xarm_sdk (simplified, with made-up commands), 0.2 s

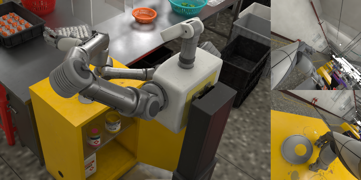R 690 13 443, 1 0 -100, 83 56 1, 74, tips 11 5 134, 25 95 135, 6 95 135, -11 98 131. L 537 268 1039, 90 -42 -7, -43 -89 -13, 104, tips 9 10 133, 25 -112 135, 7 -113 135, -11 -113 131. Camera -510 966 1797, 49 -57 -66, -73 -68 5
right.set_servo_cartesian([690.3, 12.6, 443.0, 179.6, 0.3, 124.4])
right.set_gripper_position(603)
right.move_thumb(11.2, 5.5, 133.9)
right.move_index(24.6, 95.4, 135.4)
right.move_middle(6.3, 95.1, 134.8)
right.move_ring(-11.2, 97.5, 131.2)
left.set_servo_cartesian([536.6, 268.0, 1039.4, -116.9, -81.7, -88.5])
left.set_gripper_position(850)
left.move_thumb(8.8, 9.9, 133.1)
left.move_index(24.9, -112.5, 134.8)
left.move_middle(6.5, -112.5, 135.3)
left.move_ring(-11.3, -113.3, 131.3)

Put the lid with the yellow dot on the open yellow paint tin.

right.set_servo_cartesian([683.6, 19.7, 437.8, 180.1, 0.1, 124.4])
right.set_gripper_position(623)
right.move_thumb(11.4, 5.0, 134.1)
right.move_index(24.6, 97.4, 135.5)
right.move_middle(7.1, 97.4, 135.7)
right.move_ring(-11.3, 97.4, 131.2)
left.set_servo_cartesian([538.3, 267.8, 1039.2, -116.9, -81.6, -88.5])
